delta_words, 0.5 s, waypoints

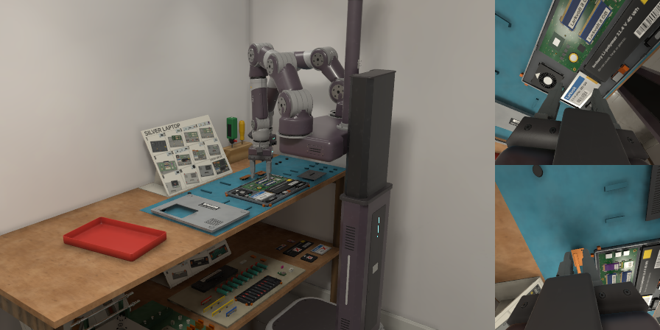R 83 714 2389, 2 100 -1, 79 -2 -61, 21. L 53 696 2090, 1 100 1, 97 0 -26, 56. Base. Camera 785, 0 30 95, 100 0 0

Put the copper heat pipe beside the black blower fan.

R left 32 down 10 near 24 tipaway 0 L left 114 near 90 ccw 26 B500500500
